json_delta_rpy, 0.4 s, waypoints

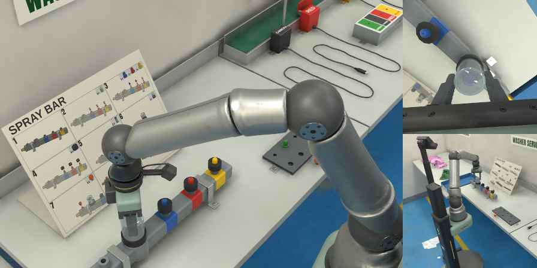R 501 234 128, 0 0 -100, -63 78 0, 49. Base. Camera 0 813 1047, 37 -65 -67, -87 -50 0

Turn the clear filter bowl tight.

{"arm": {"position": {"x": 0.0, "y": 0.0, "z": -1.0}, "rotation": {"roll": 0.0, "pitch": 0.0, "yaw": -18.6}, "grip": 0.39}, "base": {"forward": 0.0, "left": -0.1, "turn_left": 0.0}}
